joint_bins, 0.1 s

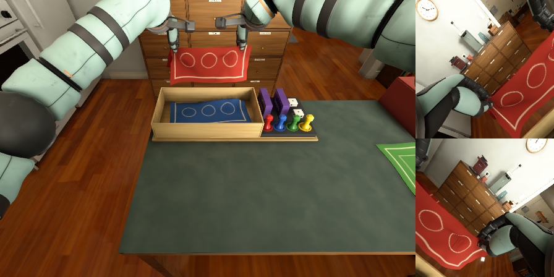R joints 127 37 -99 51 -118 60 -143, 810 -92 179, 25 -1 -97, 97 -3 25, 0, tips 11 38 102, 19 45 104, 2 51 106. L joints 106 32 -45 52 65 -82 60, 809 95 173, 25 -1 -97, -97 3 -25, 0, tips 15 -38 102, 18 -49 105, 3 -46 104. Torso joints 95. Base. Head 0 28. Camera 267 0 403, 67 0 -75, 0 -100 0

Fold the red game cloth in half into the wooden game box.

125 123 128 119 125 121 130 0 128 128 128 128 128 128 128 128 128 129 124 126 118 121 140 122 0 128 128 128 128 128 128 128 128 128 128 128 128 128 128 128
